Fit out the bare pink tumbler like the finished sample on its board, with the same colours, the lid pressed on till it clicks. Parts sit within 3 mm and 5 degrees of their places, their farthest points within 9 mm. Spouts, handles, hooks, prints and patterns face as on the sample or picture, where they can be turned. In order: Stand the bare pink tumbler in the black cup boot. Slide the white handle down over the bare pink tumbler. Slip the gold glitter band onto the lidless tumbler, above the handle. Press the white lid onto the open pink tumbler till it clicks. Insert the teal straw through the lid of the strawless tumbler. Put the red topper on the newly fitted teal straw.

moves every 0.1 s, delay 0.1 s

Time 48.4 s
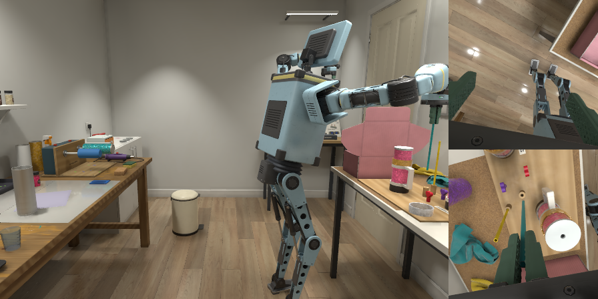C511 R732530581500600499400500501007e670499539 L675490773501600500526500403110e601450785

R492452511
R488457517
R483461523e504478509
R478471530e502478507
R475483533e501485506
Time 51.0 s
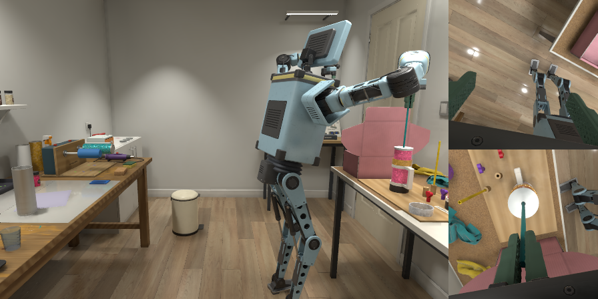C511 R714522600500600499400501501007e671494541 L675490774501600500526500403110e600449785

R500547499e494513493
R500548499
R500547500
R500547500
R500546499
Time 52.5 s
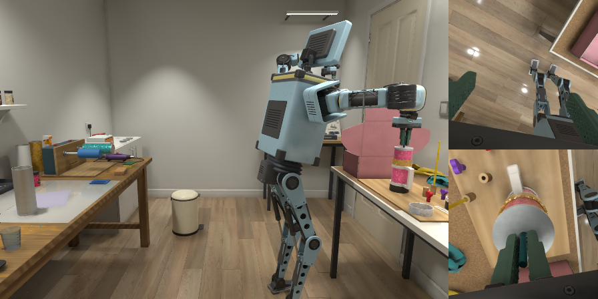C511 R714562600500600499400500500024e668505537 L675490773501600500526500403110e601450785

hold
R500498500
R501488500
R501477499
R502472492
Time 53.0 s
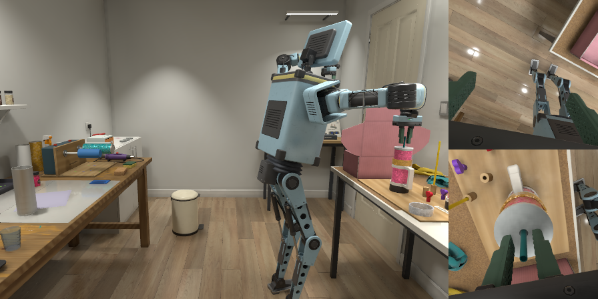C511 R714557600500600500400500500024e668504537 L675490773501600500526500403110e600450785

R504476484500500500504
R508495472
R511514463
R512525458
R512527459
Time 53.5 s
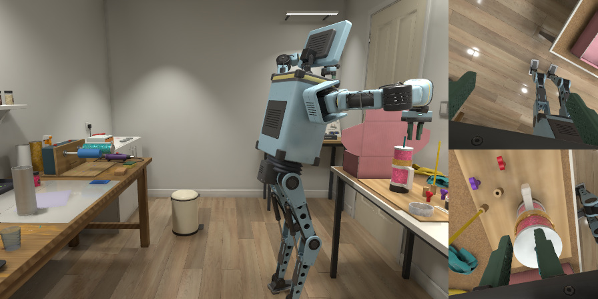C511 R719557584500600500400500500028e661508533 L675490773501600500526500403110e600450785

R511531462
R509535466500500500503
R508539472
R507542477
R505545482
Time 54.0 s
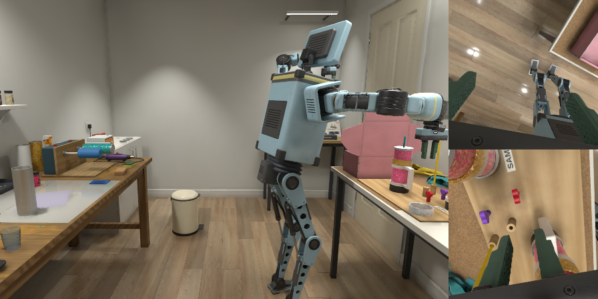C511 R724577567499600500400499500028e656512530 L675490773501600500526500403110e600450785

R504547486
R502548491e509501503
R502545494
R502537496
R500528499
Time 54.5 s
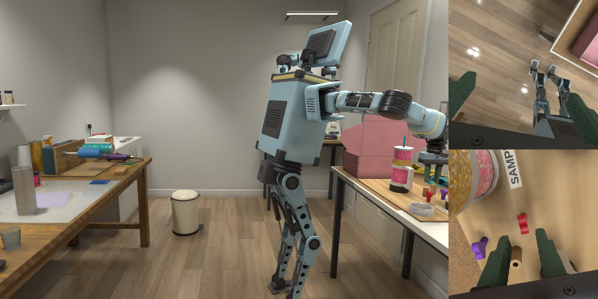C511 R725601562499600500400499500031e661513533 L675490773501600500526500403110e600450785

R500514500
hold
R499500500
hold
R500502500
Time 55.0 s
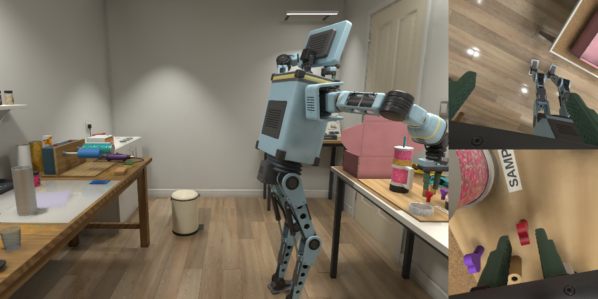C511 R725605562500600500400500500031e662514533 L675490773501600500526500403110e600450785

R500509500
R500517501
R501519501
R500517501
R500511501
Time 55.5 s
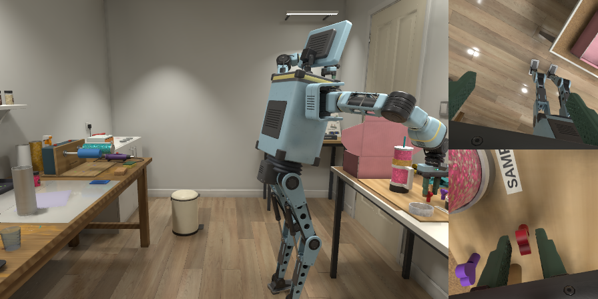C511 R725612562500600500400500500031e666515535 L675490773501600500526500403110e601450785

R500505501
hold
hold
R500500500499500500476
hold
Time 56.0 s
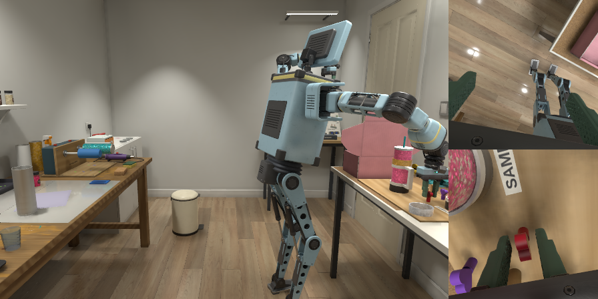C511 R725614563500600500400500500025e666516536 L675490773501600500526500403110e600450785

R500500500
hold
hold
R500500500500500500495
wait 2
R500488500
R500474500
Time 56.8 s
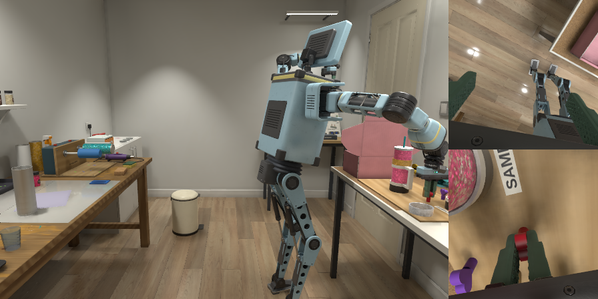C511 R725612563500600499400500500011e666515535 L675490773501600500526500403110e601450785

R499462501
R499455503
R499451506
R499451508
R498452510
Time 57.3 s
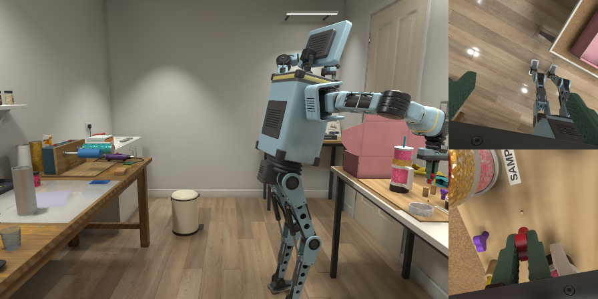C511 R725588565500600499400500500011e658512531 L675490773501600500526500403110e601450785

R497452513
R497454517
R496456521
R495458526
R495461530
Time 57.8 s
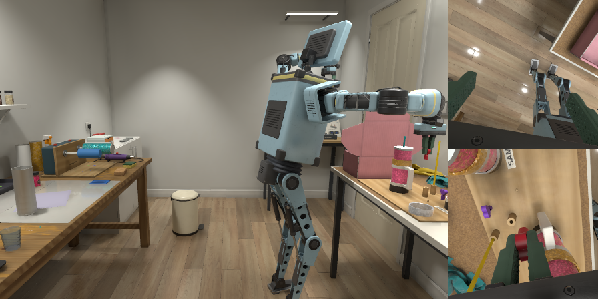C511 R722563575500600499400500500011e658509531 L675490773501600500526500403110e601450785

R494463534
R493466536
R493469537
R493472536e519482513
R494481530e516485512
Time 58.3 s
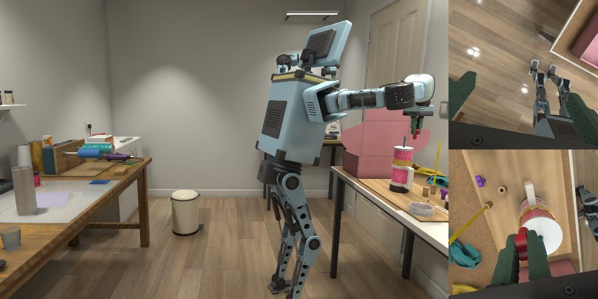C511 R719545594500600499400500500011e668502537 L675490773501600500526500403110e601450785

R496490522
R498498512
hold
R500500500
hold
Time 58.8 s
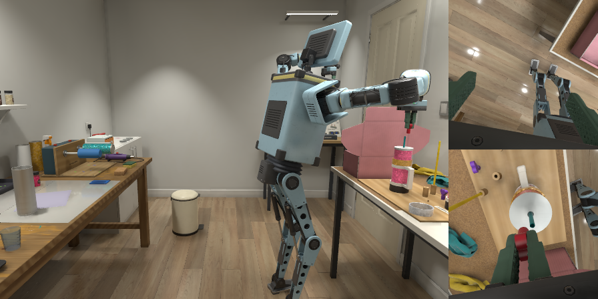C511 R717542600500600499400500500011e671500539 L675490773501600500526500403110e601450785

R499500500
R494503500
R489507500
R491508500
R497508500
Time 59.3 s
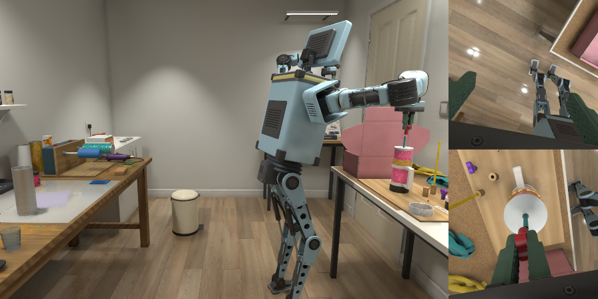C511 R714545600500600499400500500011e669502538 L675490773501600500526500403110e601450785

R500508500
R500510500
R500511500
R500512500
R500510500
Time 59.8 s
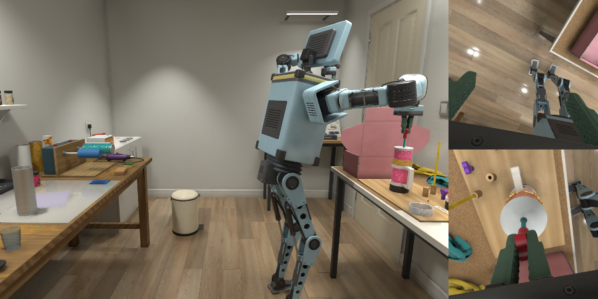C511 R714549600500600499400500500011e669503538 L675490773501600500526500403110e600450785

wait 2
R500501500
R500500500500500501515
hold
R500500500
hold
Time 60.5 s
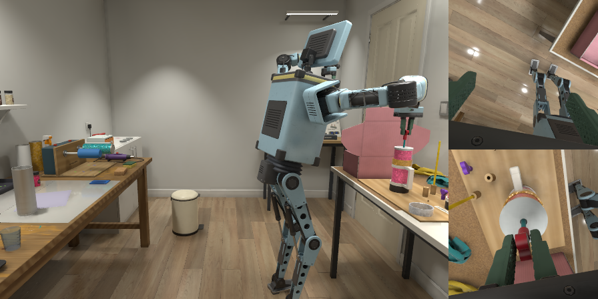C511 R714550600499600499400499500026e669503538 L675490773501600500526500403110e601450785

R500498500
R500488500
R498477499500500499512
R487471496
R473473493500500500527
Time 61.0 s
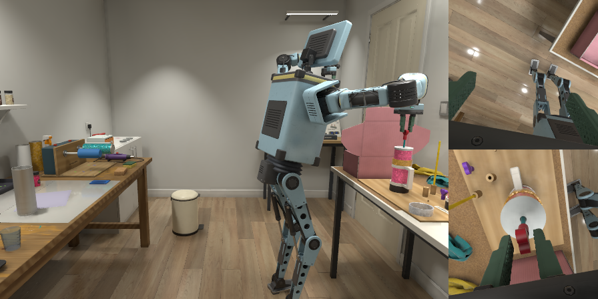C511 R713543600500600499400500500026e668502537 L675490773501600500526500403110e600450785

R462479491
R458487490500500501534
R464495491
R473500493
R486501497
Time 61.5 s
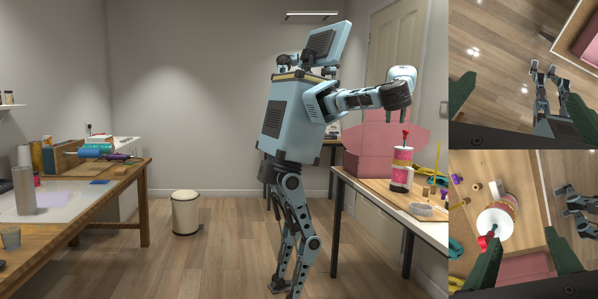C511 R694535595500600499400500501060e657505531 L675490773501600500526500403110e601450785

R496501499
hold
hold
hold
hold
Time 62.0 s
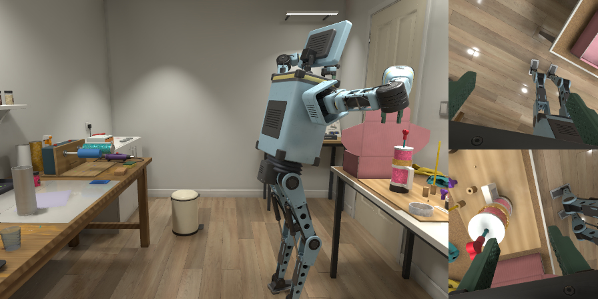C511 R692536594499600499400499501060e656506531 L675490773501600500526500403110e601450785

hold
hold
hold
hold
hold
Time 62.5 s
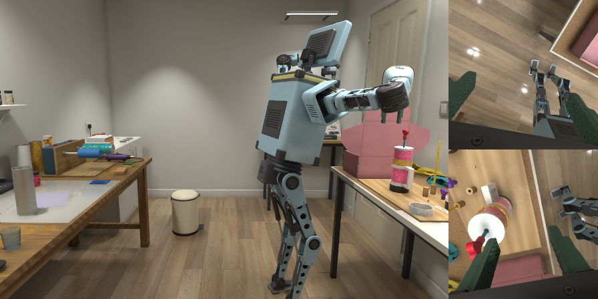C511 R692536594499600499400499501060e656506531 L675490773501600500526500403110e600450785

hold
hold
hold
hold
hold
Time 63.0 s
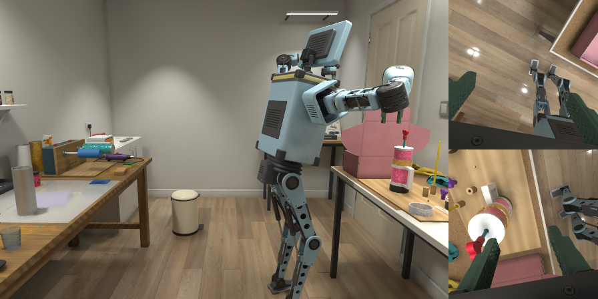C511 R692536594499600499400499501060e656506531 L675490773501600500526500403110e600450785

done
